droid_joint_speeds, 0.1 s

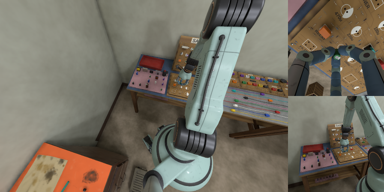R joints 49 35 111 13 29 56, 283 -351 65, 0 0 -100, -45 -90 -1, 8, tips 0 -11 146, 12 6 146, -10 6 146. Torso joints 268. Base. Head -32 61. Camera 28 175 728, 41 -26 -87, -53 -85 0

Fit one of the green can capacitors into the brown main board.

[0.11, 0.15, -0.03, 0.17, -0.09, 0.70, 1.00, 0.000, 0.000, 0.000, 0.000, 0.000, 0.000, 0.000, 0.000, 0.000, 0.000, 0.000, 0.000, 0.00, 0.00, 0.00]
